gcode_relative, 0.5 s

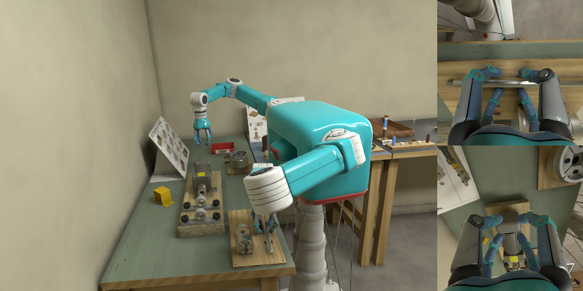R 404 -335 201, -1 0 -100, -49 87 0, 38, tips 0 -26 123, 26 0 123, 0 26 123, -26 0 123. L 254 155 14, 0 1 -100, -59 81 0, 42, tips 0 27 123, 28 0 123, 0 -27 123, -28 0 123. Base. Camera 501 958 634, -12 -93 -33, -98 16 -8

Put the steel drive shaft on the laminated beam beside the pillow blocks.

T1 G91 G1 X0.0 Y0.0 Z0.0 A0.0 B0.0 C0.0 S38.0
T2 G91 G1 X0.1 Y-0.4 Z-2.1
